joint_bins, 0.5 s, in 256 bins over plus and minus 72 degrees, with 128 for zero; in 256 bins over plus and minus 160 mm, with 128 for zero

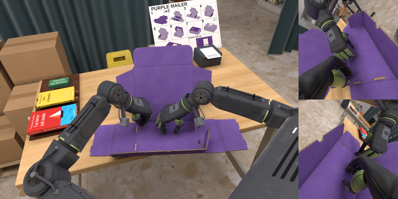R joints 88 3 -82 71 94 -60 -23, 495 152 818, 10 1 -99, 5 100 2, 28, tips 15 26 124, 21 69 125, 4 69 125, -13 71 122, -27 73 109. L joints 78 59 -61 96 95 -76 -40, 511 264 851, 19 15 -97, -33 94 8, 0, tips 15 -41 124, 21 -54 125, 4 -53 125, -13 -53 122, -28 -53 109. Torso joints 228. Base. Camera -73 186 1461, 76 5 -64, 1 -100 -6

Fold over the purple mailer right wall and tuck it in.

128 128 128 128 128 128 128 76 128 124 128 127 129 128 128 128 128 128 128 128 128 128 128 123 135 123 136 127 144 136 0 128 128 128 128 129 128 128 128 128 128 128 128 128 128 128 126 128 128 128
